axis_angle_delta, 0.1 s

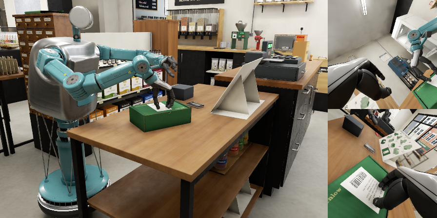R 677 -236 91, 2 1 -100, 77 64 2, 32, tips 14 23 125, 21 70 126, 4 70 126. L 677 -14 209, 52 -61 -59, -38 45 -81, 14, tips 15 -26 124, 15 -68 125, 7 -43 74. Base. Camera 959 -1323 425, -24 92 -30, 97 25 0

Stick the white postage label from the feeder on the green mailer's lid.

right position: -0.1 0.0 0.5; rotation: 0.66 0.66 -0.37 0.2; thumb: 0.0 0.0 0.0; index: -0.1 0.0 0.0; middle: 0.0 0.0 0.0
left position: 0.1 -0.1 0.0; rotation: -0.17 0.20 0.96 0.1; gripper: 1.4; thumb: 0.0 0.0 0.0; index: 0.0 0.0 0.0; middle: 0.0 0.0 0.0
base: 0.0 0.0 0.0
